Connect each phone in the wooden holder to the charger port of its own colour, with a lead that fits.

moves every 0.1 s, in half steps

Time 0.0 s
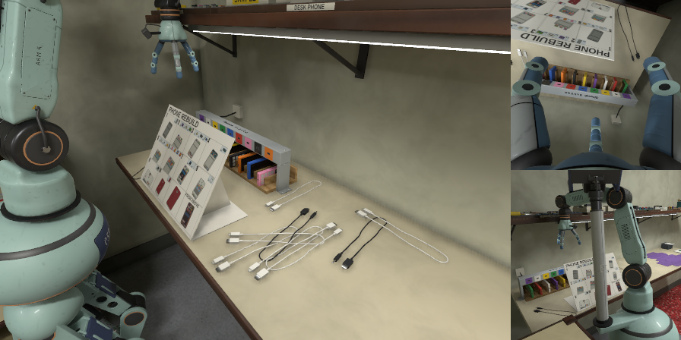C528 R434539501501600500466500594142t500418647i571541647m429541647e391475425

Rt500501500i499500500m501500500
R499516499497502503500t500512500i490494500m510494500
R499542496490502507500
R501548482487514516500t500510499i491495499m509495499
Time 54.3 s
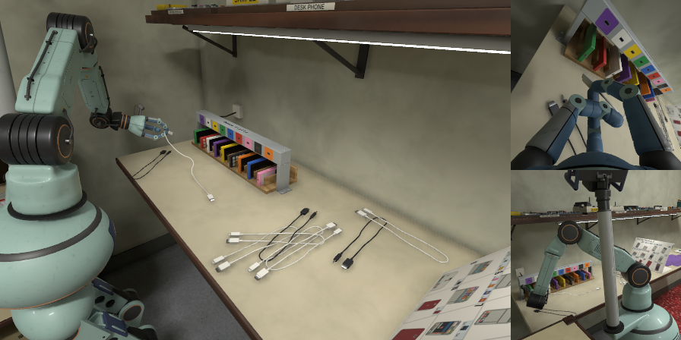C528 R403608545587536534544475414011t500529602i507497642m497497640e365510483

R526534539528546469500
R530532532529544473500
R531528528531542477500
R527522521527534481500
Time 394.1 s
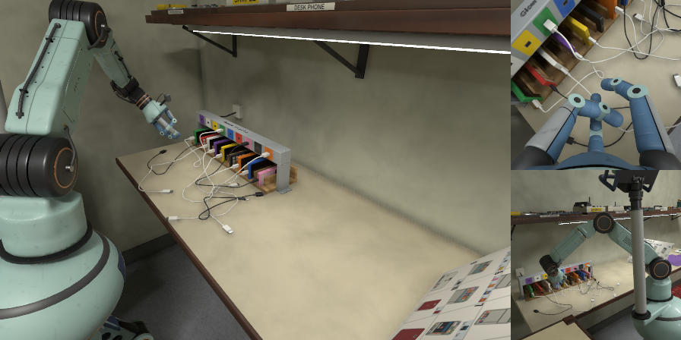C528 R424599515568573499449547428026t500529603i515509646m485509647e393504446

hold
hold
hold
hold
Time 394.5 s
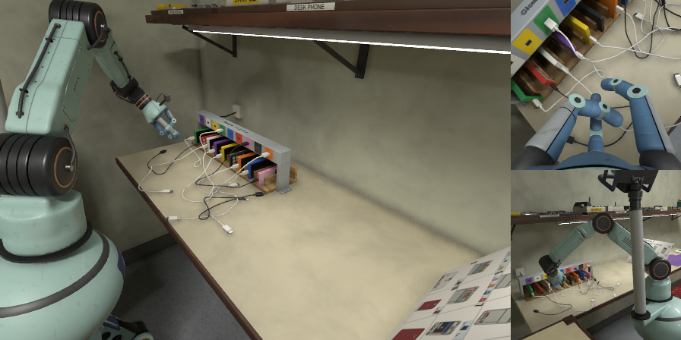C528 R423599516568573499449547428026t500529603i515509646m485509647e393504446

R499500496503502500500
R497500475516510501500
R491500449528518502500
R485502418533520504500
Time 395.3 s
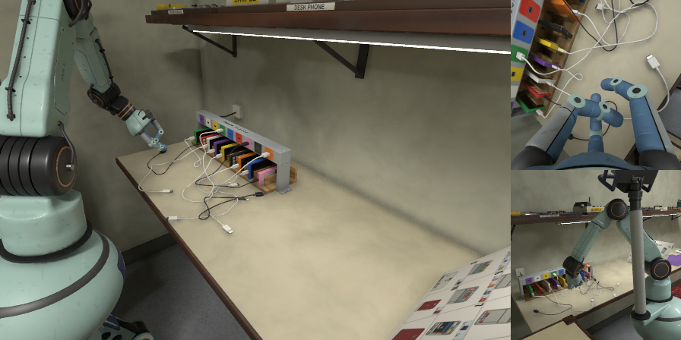C528 R418601490566575509435562456026t500529603i515509646m485509647e393487428

R480528383520522514500
R482542390517526514500
R486554403516530515500
R492560431511530514500
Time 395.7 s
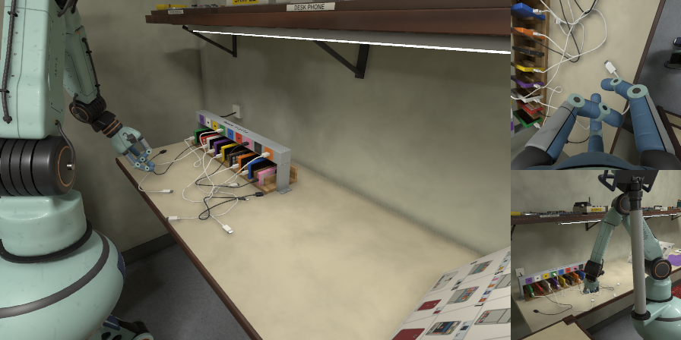C528 R414610463559580511422560481026t500529603i515509646m485509647e393482420

R500562460506528511500
R505554486501520507500
R507542499497512503500
R506522503497506500500
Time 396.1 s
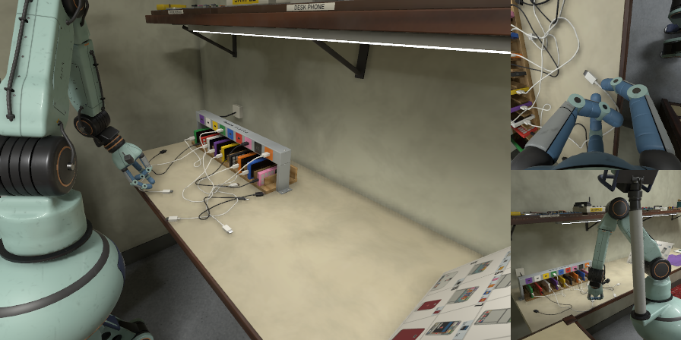C528 R414621458556583505417556494026t500529603i515509647m485509647e393488429

R503508503
R500502500
hold
hold
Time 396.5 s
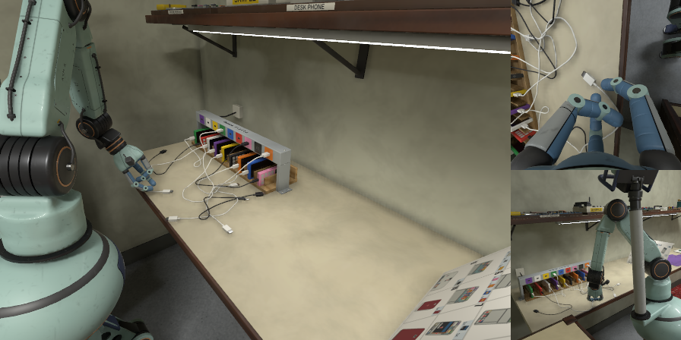C528 R415623458556583503417556495026t500529603i515509647m485509647e393489430

hold
Ri505503500m495503500
hold
Ri504502500
hold
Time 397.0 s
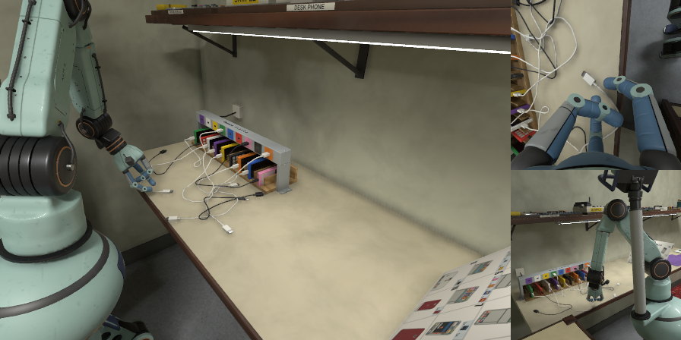C528 R415623458556583503417556495032t500529603i519511646m481511647e393489430

hold
hold
hold
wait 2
R510504507
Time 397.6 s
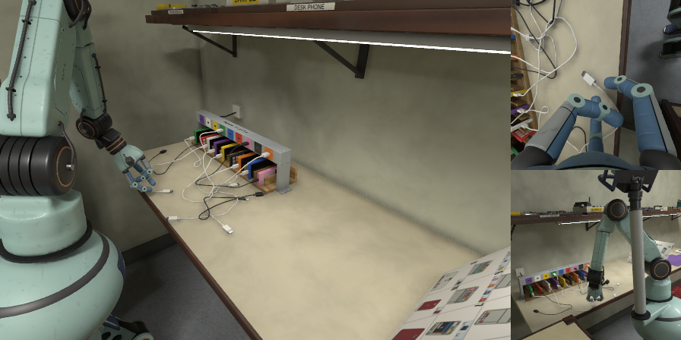C528 R415623458556583503417556495034t500529603i520511647m480512647e393489430

R521510512
R527512515
R526512514
R526512514
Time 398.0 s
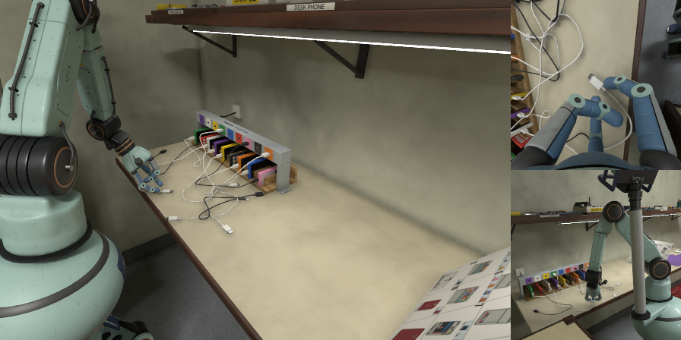C528 R420625461556583503417556495034t500529603i520511647m480512647e396491433

R524512512
R516516507
R506520503
R500518500
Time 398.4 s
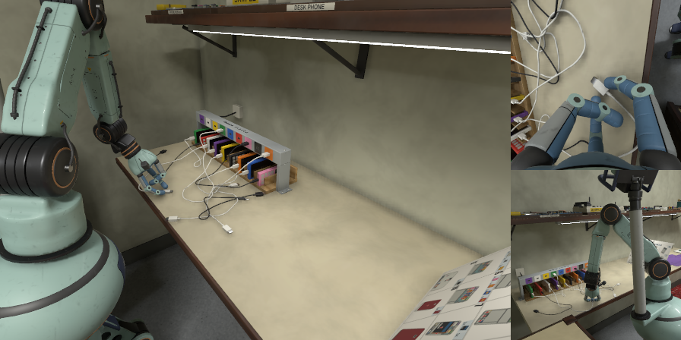C528 R423629463556583503417556495034t500529603i520511647m480512647e398494436

R499514499
R500508500
R500506500m500503500
Ri500504502m500505501
Ri500506502m500507501
Ri500508503m501510502
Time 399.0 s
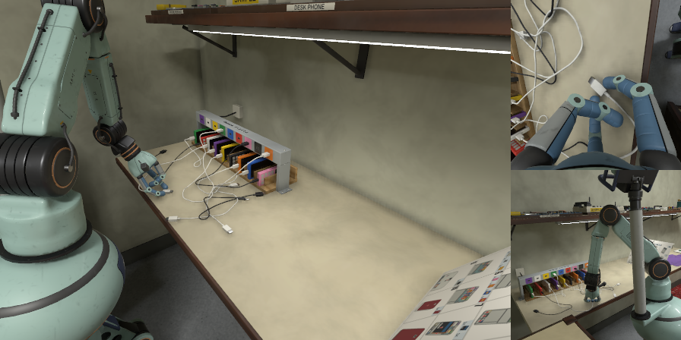C528 R423630463556583503417556495032t500529603i519509646m480509646e398495437

R503506500i501510503m501511502
Ri502511503m500512502
hold
R500506500499502501500
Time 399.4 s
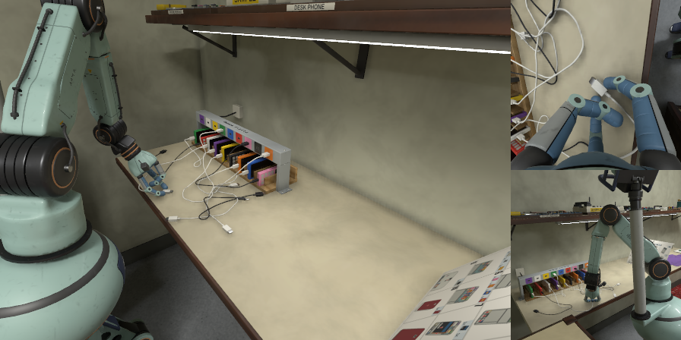C528 R423629463556583503417556495032t500529603i519511647m481511646e398495437

R500504500
hold
hold
hold
hold
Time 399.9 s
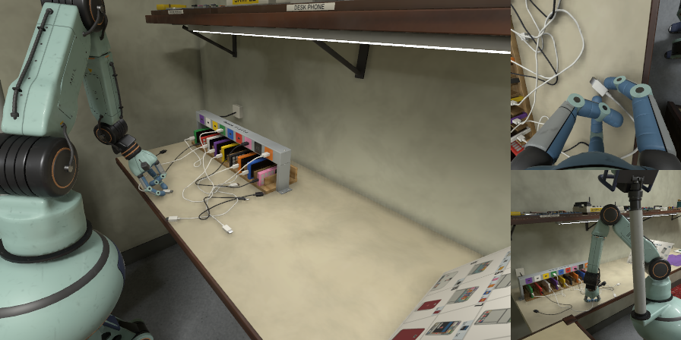C528 R423629463556583502417556496033t500529603i519512647m481513647e398494437

Ri493495499m508493500
Ri483490496m515489498
Rm513490498
Ri488495497m509497498
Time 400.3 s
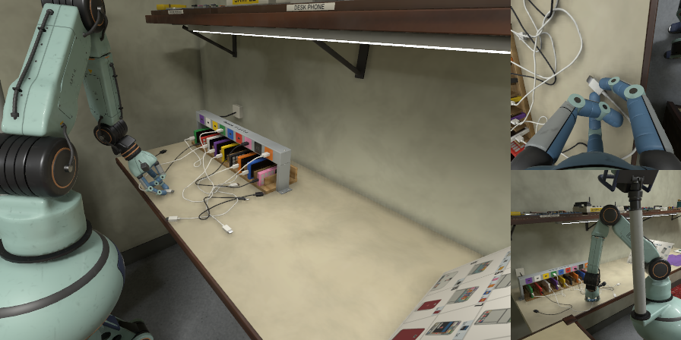C528 R423630463556583502417556496023t500529603i514505648m486505648e398495437

Ri489499497m509502498
Rm510503497
Ri490499496
hold
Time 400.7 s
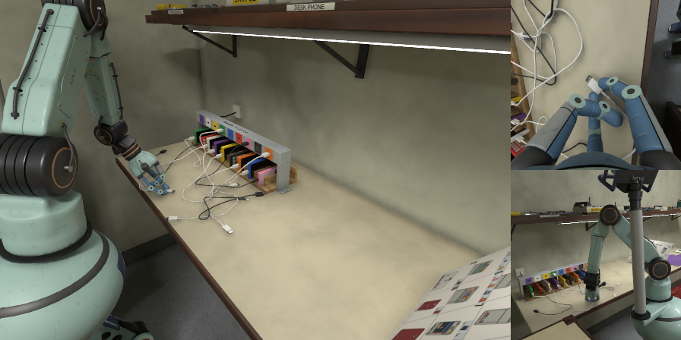C528 R423630463556583502417556496023t500529603i514505648m485505648e398495437

hold
Ri484495491m517495491
Ri483494490m518494490
Ri483495491
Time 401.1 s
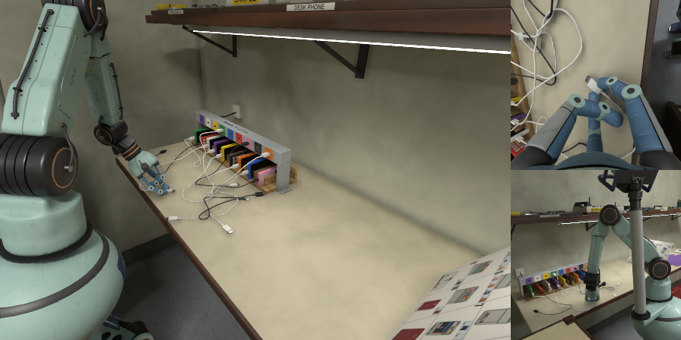C528 R423630462556583502417556496022t500529603i513503648m486504648e398495437

Ri484499492m517497491
Ri484500493m517498492
hold
hold
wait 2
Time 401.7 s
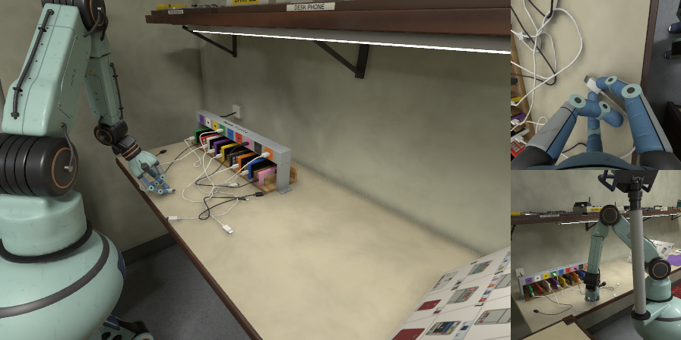C528 R423630463556583502417556496021t500529603i513501647m486502647e398495437

R500474503506498500500
R500444506510496501500
R500420520510490504500
R499410541509484506500
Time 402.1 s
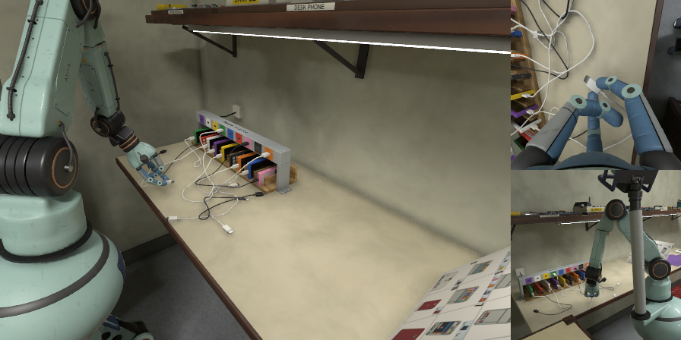C528 R423620465554584509416555496021t500529603i513501647m486502647e399487427

R499412566507482504500
R501424585507482504500
R501436599506480503500
R501444607507480501500
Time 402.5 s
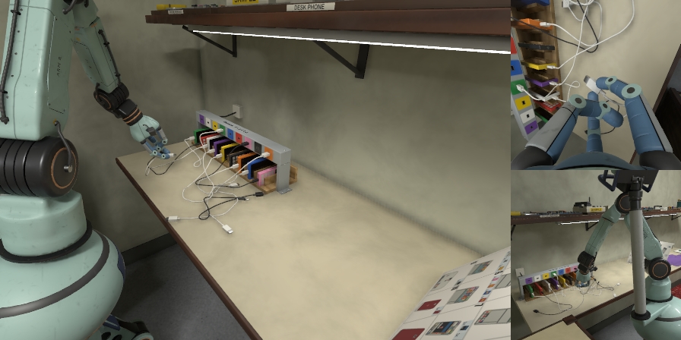C528 R423603482549585520416552486021t500529603i513501647m486502647e401481417

R504454610506480500500
R506462614504480501500
R506470614503480500500
R507476613503478500500
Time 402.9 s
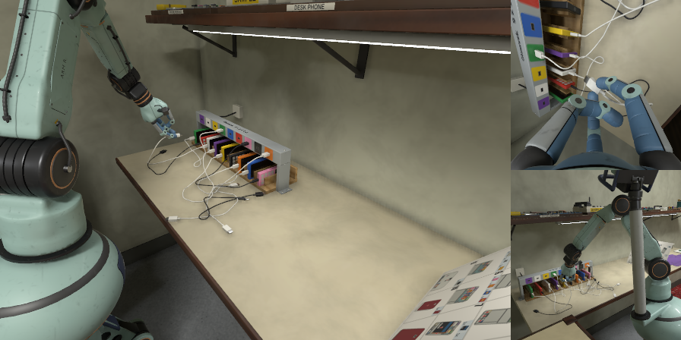C528 R424594507545585528418552476021t500529603i513501647m486502647e401484423

R510484616501478499500
R516492619501478499500
R521506616501476499500
R525514611501476496500
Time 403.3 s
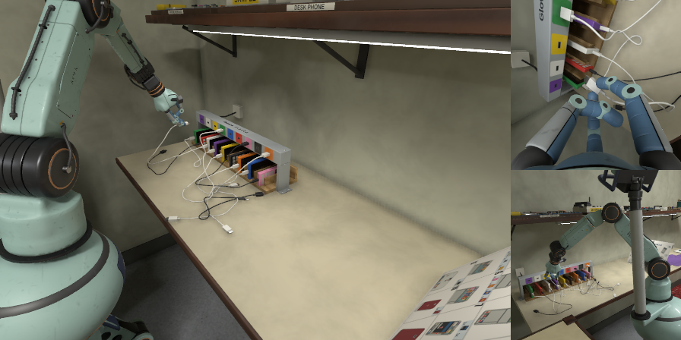C528 R427592532540585535423552462021t500529603i513501647m486502647e403494436

R532522593500478494500
R535528570499482496500
R535526548
R527520529
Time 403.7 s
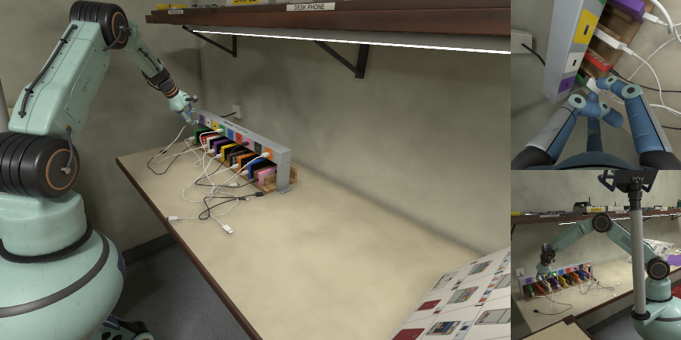C528 R433597548537584538430553452021t500529603i513501647m486502647e406505446

R517514517503500500500
hold
R501502501
R500500500501500499500
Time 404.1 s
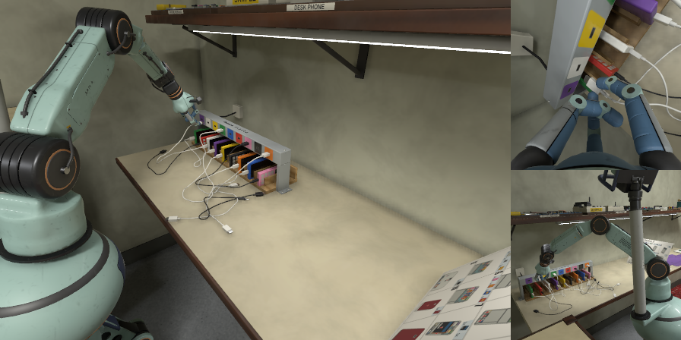C528 R436599550537584539430553453021t500529603i513501647m486502647e407508448

hold
hold
R507500501499500501500
R513500504
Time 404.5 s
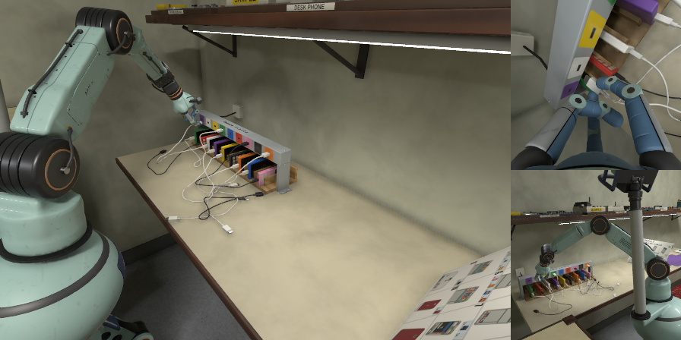C528 R436599550538584539430554453021t500529603i513501647m486502647e407508448

R514500505497502500500
R514500505496502501500
R514500505
R514500505497500500500
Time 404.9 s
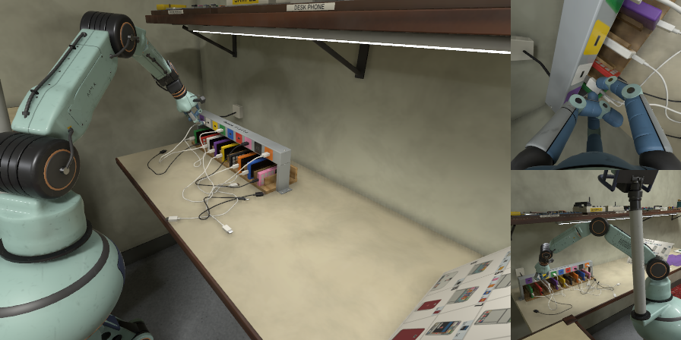C528 R439599552537585537429552452021t500529603i513501647m486502647e409510449

R510502507
R504506507
R501504507
R501504504
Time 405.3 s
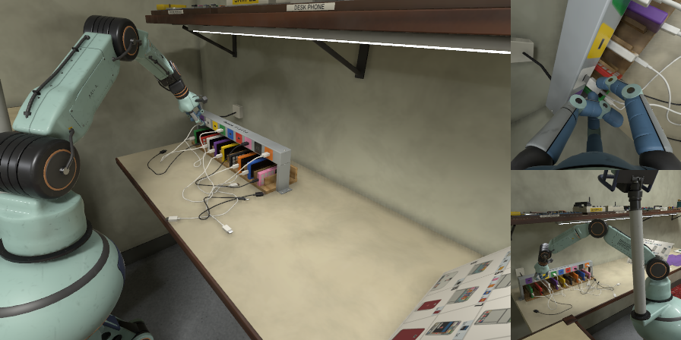C528 R441600553537585536429551452021t500529603i513501647m486502647e409512450

R501504504
R501504504
R500504506
R501504504
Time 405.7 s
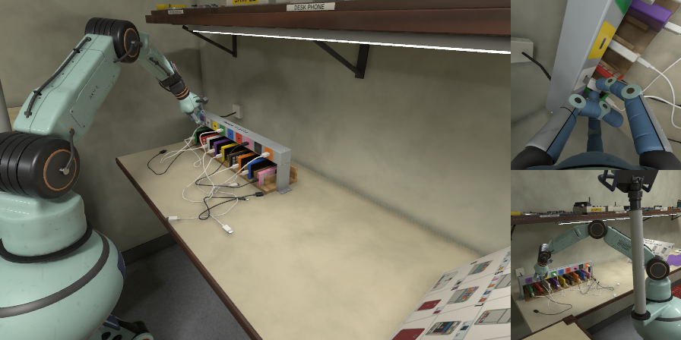C528 R441601554537585536429551452019t500529603i512501646m488503647e409514451

R503500503
R506496503
R507496504
R507496504
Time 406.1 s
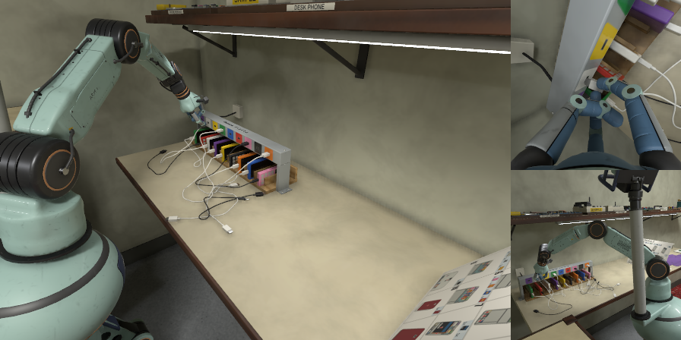C528 R442600554537585536429551452020t500529603i513502647m489506647e410514452

hold
R503498503
hold
hold
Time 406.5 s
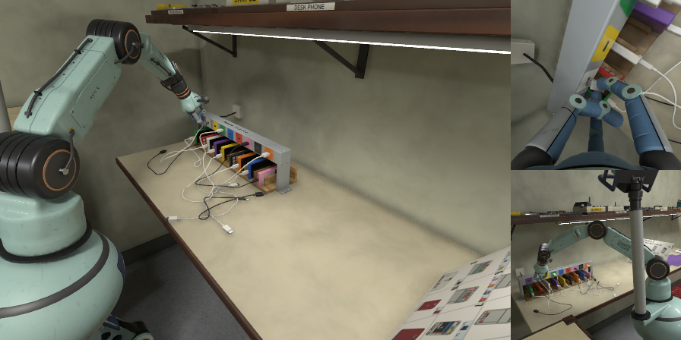C528 R442600554537585536429551452020t500529603i513503647m490507647e410514452

hold
hold
R494500497
R489500492
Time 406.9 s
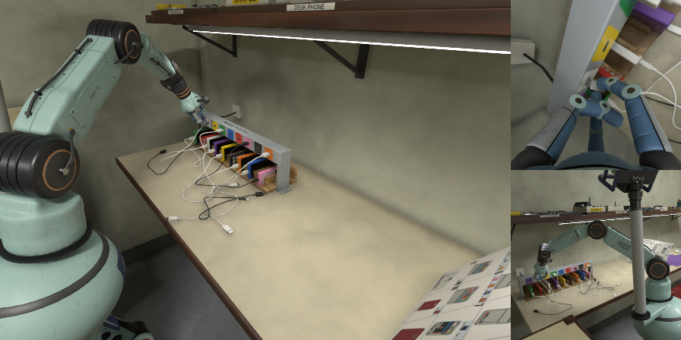C528 R442600554537585536429551452020t500529603i513502647m490506647e410514451

R486500489
R486500489
R489502492
hold
